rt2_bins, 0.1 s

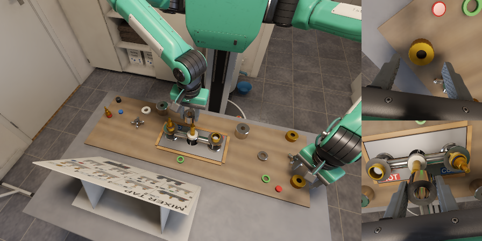R 584 -14 179, 1 0 -100, 4 -100 0, 39. L 642 396 67, 0 -1 -100, -70 -72 0, 64. Base. Camera 993 107 730, -56 -21 -80, -30 95 -4

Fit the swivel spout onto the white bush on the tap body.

0 127 131 127 128 128 128 187 128 128 128 128 128 128 107 128 128 128
